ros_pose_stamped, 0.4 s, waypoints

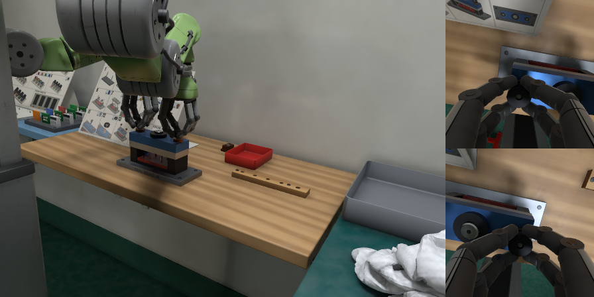R 397 -29 131, 0 1 -100, 23 -97 -1, 4, tips 19 -9 146, 18 11 146, -18 11 146, -18 -9 146. L 398 109 131, 0 1 -100, 14 -99 -1, 3, tips 19 8 148, 18 -11 148, -18 -11 148, -18 10 148. Base. Camera -312 -575 388, 82 47 -32, 51 -86 7
right_pose: {position: {x: 0.3968, y: -0.0294, z: 0.1309}, orientation: {x: -0.993, y: -0.118, z: 0.002, w: 0.003}}
right_gripper: {position: 0.0041}
right_thumb: {thumb_x: 0.0189, thumb_y: -0.0091, thumb_z: 0.1458}
right_index: {index_x: 0.0184, index_y: 0.0110, index_z: 0.1458}
right_middle: {middle_x: -0.0184, middle_y: 0.0107, middle_z: 0.1457}
right_ring: {ring_x: -0.0184, ring_y: -0.0094, ring_z: 0.1459}
left_pose: {position: {x: 0.3976, y: 0.1091, z: 0.1314}, orientation: {x: -0.997, y: -0.072, z: -0.001, w: 0.003}}
left_gripper: {position: 0.0032}
left_thumb: {thumb_x: 0.0190, thumb_y: 0.0081, thumb_z: 0.1477}
left_index: {index_x: 0.0184, index_y: -0.0111, index_z: 0.1481}
left_middle: {middle_x: -0.0184, middle_y: -0.0112, middle_z: 0.1481}
left_ring: {ring_x: -0.0184, ring_y: 0.0102, ring_z: 0.1481}
base: {forward: 0.0000, left: 0.0000, turn_left: 0.000}

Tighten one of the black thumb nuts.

right_pose: {position: {x: 0.3965, y: -0.0298, z: 0.1303}, orientation: {x: -0.995, y: -0.100, z: 0.002, w: 0.003}}
right_gripper: {position: 0.0000}
right_thumb: {thumb_x: 0.0179, thumb_y: -0.0010, thumb_z: 0.1420}
right_index: {index_x: 0.0204, index_y: -0.0021, index_z: 0.1408}
right_middle: {middle_x: -0.0164, middle_y: -0.0023, middle_z: 0.1407}
right_ring: {ring_x: -0.0164, ring_y: 0.0040, ring_z: 0.1399}
left_pose: {position: {x: 0.3971, y: 0.1089, z: 0.1301}, orientation: {x: -0.999, y: -0.054, z: 0.000, w: 0.003}}
left_gripper: {position: 0.0000}
left_thumb: {thumb_x: 0.0181, thumb_y: -0.0052, thumb_z: 0.1410}
left_index: {index_x: 0.0184, index_y: 0.0084, index_z: 0.1385}
left_middle: {middle_x: -0.0184, middle_y: 0.0085, middle_z: 0.1385}
left_ring: {ring_x: -0.0184, ring_y: -0.0096, ring_z: 0.1385}
base: {forward: -0.0002, left: -0.0001, turn_left: 0.000}
